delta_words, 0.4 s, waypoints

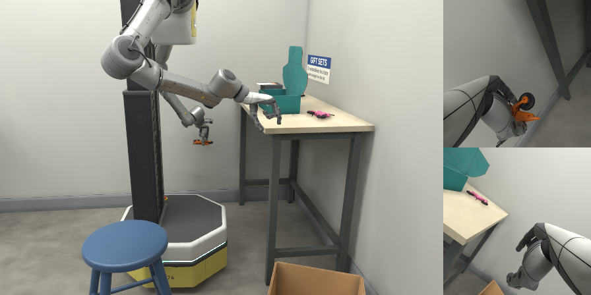R 174 302 1223, 34 94 5, 93 -34 14, 32, tips 13 17 134, 16 84 135, 7 47 80, -11 44 71. L -104 631 2090, 0 100 0, -22 0 -98, 22, tips 14 -24 134, 17 -75 135, 7 -49 68, -12 -47 60. Base. Camera 1129, 0 30 95, 100 0 0

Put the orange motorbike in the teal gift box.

R right 1 up 97 close 1t500501500i500500500m500500500r500500500 L left 1 up 97 tipaway 0 close 15t500483496i502516496m500500500r500501500 B500500500
